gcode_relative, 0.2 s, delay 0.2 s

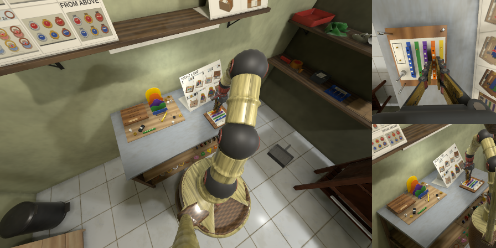R 483 -387 60, 0 0 -100, 100 0 0, 9. Base. Camera 37 153 869, 46 -26 -85, -49 -87 0

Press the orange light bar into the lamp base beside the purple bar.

G91 G1 X0.0 Y0.0 Z0.0 A0.0 B0.0 C0.0 S0.0
